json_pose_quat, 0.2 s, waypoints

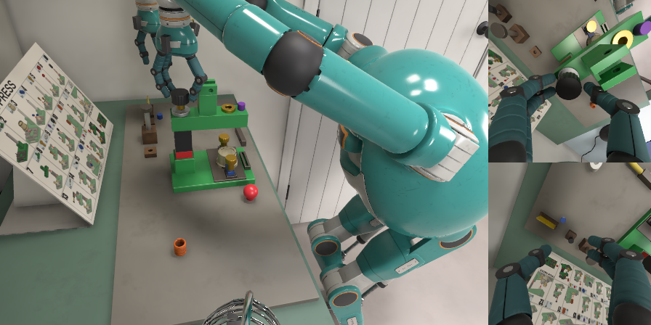R 660 -247 207, 0 0 -100, -70 71 0, 55, tips 0 -37 145, 12 35 147, -12 36 146. L 570 9 245, -1 -1 -100, -86 51 0, 42, tips 0 30 146, 12 -29 147, -12 -29 147. Base. Camera 508 729 599, -10 -79 -61, -100 8 5
{"right": {"position": [0.660, -0.247, 0.207], "rotation": [0.002, 0.381, -0.925, 0.001], "gripper": 0.055, "thumb": [0.000, -0.037, 0.145], "index": [0.012, 0.035, 0.147], "middle": [-0.012, 0.036, 0.146]}, "left": {"position": [0.570, 0.009, 0.245], "rotation": [0.007, 0.495, -0.869, 0.002], "gripper": 0.042, "thumb": [0.000, 0.030, 0.146], "index": [0.012, -0.029, 0.147], "middle": [-0.012, -0.029, 0.147]}, "base": [0.000, 0.000, 0.000]}

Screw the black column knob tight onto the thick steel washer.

{"right": {"position": [0.660, -0.248, 0.206]}, "left": {"position": [0.570, 0.009, 0.244], "rotation": [0.007, 0.484, -0.875, 0.002], "gripper": 0.034, "thumb": [0.000, 0.025, 0.146], "index": [0.012, -0.025, 0.147], "middle": [-0.012, -0.024, 0.147]}}
